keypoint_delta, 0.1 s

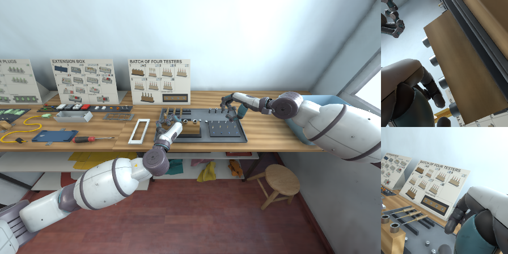R 170 403 496, -52 84 14, -39 -38 84, 10, tips 24 37 133, 26 80 135, 8 54 93. L -127 422 491, -47 -4 88, -88 13 -46, 8, tips 24 -37 133, 27 -78 136, 9 -55 82. Base. Head 0 45. Camera 545, 0 71 71, 100 0 0

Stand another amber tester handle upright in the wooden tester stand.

R500500500498498504502502496t500500500i500500500m500500499 L508497485496501498504499502t500502500i500497499m500500508 B500500500
